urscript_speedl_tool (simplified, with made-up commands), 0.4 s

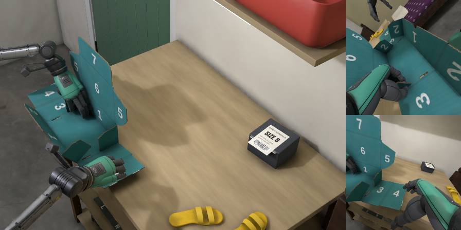R -204 1068 896, -14 89 42, 81 -15 57, 92, tips 15 -7 125, 21 100 125, 4 100 125, -12 101 122, -28 100 104. L -354 1155 1276, 3 98 17, -60 -12 79, 23, tips 16 -41 123, 20 -53 122, 0 -105 126, -13 -107 122, -29 -105 102. Base. Camera 1978, 0 68 73, 100 0 0

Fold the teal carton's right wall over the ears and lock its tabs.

right: speedl(in_tool([-0.083, 0.008, 0.018, 0.06, 0.62, 0.24]), a=5)
right: rq_move(11)
right: set_thumb([0.000, 0.000, 0.000])
right: set_index([0.000, 0.000, 0.000])
right: set_middle([0.000, 0.000, 0.000])
right: set_ring([0.000, 0.000, 0.000])
right: set_little([0.000, 0.000, 0.000])
left: speedl(in_tool([0.000, 0.000, 0.000, 0.00, 0.00, 0.00]), a=5)
left: rq_move(234)
left: set_thumb([0.000, 0.000, 0.000])
left: set_index([0.000, 0.000, 0.000])
left: set_middle([0.000, 0.000, 0.000])
left: set_ring([0.000, 0.000, 0.000])
left: set_little([0.000, 0.000, 0.000])
set_base([0.000, 0.000, 0.000])
